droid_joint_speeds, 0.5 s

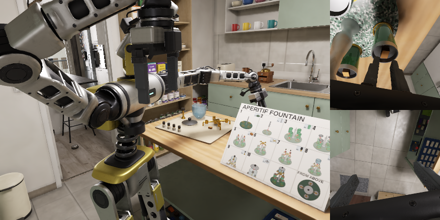R joints 159 54 -120 98 -49 113 -138, 330 -289 462, 0 0 -100, 0 100 0, 110. L joints 91 73 -101 40 -66 66 116, 468 668 151, 40 -3 -92, 41 90 15, 22. Torso joints 480. Base. Camera 553 -680 555, -46 84 -29, 88 47 -5

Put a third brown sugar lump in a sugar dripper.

[0.00, 0.00, 0.00, 0.00, 0.00, 0.00, 0.00, 0.00, 0.26, 0.72, 0.04, 0.95, -0.59, 0.33, 0.50, 0.80, 0.000, 0.000, 0.000, 0.000]
